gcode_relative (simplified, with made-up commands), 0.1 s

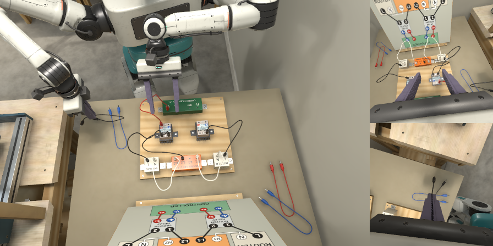R 295 -349 150, 1 0 -100, -99 16 -1, 2. L 413 -93 233, 52 -15 -84, -29 -96 0, 70. Base. Camera 780 -145 930, -38 13 -91, 36 93 -2

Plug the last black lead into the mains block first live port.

T1 G91 G1 X-0.7 Y0.9 Z26.6 A-0.4 B-0.4 C7.4 S0.0
